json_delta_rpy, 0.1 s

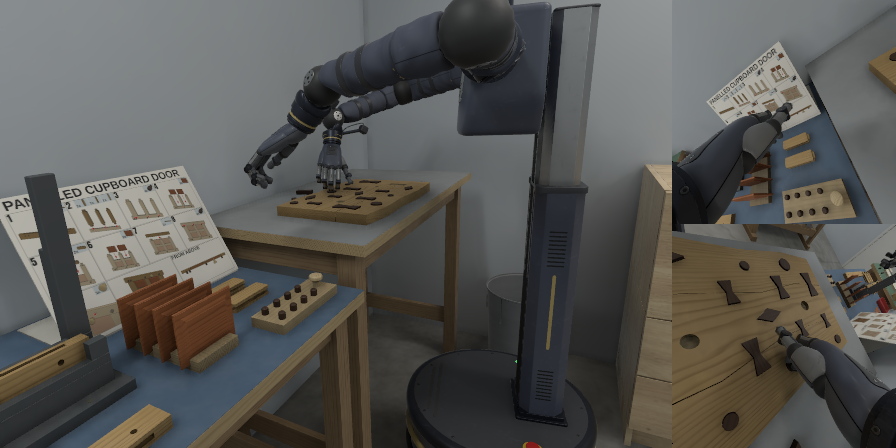R 516 -125 877, 13 -19 -97, -24 95 -22, 0, tips 64 96 79, 23 80 105, 4 80 110, -13 78 106, -31 69 92. L 463 385 974, 1 0 -100, -100 0 -1, 0, tips 64 -96 80, 23 -81 105, 5 -84 111, -13 -78 106, -32 -69 91. Base. Camera 92 1173 1133, 30 -91 -27, -95 -30 -5

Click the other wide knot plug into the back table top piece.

{"right": {"position": {"x": 0.9, "y": 0.0, "z": -0.5}, "rotation": {"roll": -1.8, "pitch": -0.1, "yaw": -0.4}, "middle": {"middle_x": 0.3, "middle_y": 1.3, "middle_z": -1.0}}}
